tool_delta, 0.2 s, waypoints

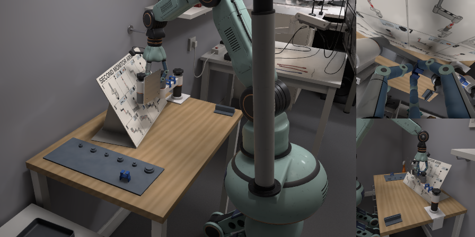R -76 565 1361, -1 100 -5, 47 5 88, 20, tips 0 -15 143, 18 4 144, -20 6 145. Base. Camera 1529, 2 48 88, 100 -5 0

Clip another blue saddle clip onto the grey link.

R500501510500500500485t500500500i490500496m511499496 B500500500
